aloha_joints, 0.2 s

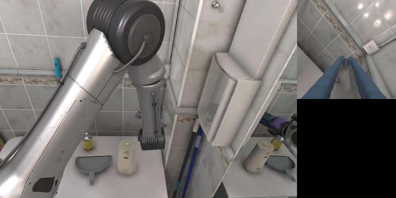R joints 50 36 133 131 61 -37, 728 -424 367, 93 -9 -37, 19 -71 67, 25. Torso joints 329. Camera -126 -298 1050, 80 -10 -59, -6 -99 8
[0.881, 0.631, 2.317, 2.295, 1.064, -0.652, 0.13, 0.329]

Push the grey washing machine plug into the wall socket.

[0.835, 0.639, 2.353, 2.466, 1.230, -0.585, 0.00, 0.329]
